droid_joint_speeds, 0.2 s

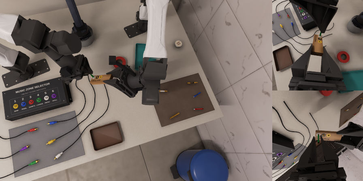R joints 55 -21 127 41 104 76, 233 -52 121, 50 29 -82, 29 84 47, 18. L joints 28 25 89 71 43 68, 294 2 139, -40 -62 -68, -71 68 -19, 33. Camera 559 -65 811, -24 20 -95, 46 89 7

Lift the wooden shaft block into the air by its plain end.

[0.15, 0.32, -0.35, 0.05, 0.09, -2.04, 0.77, 0.00, 0.00, 0.00, 0.00, 0.00, 0.00, 0.62]
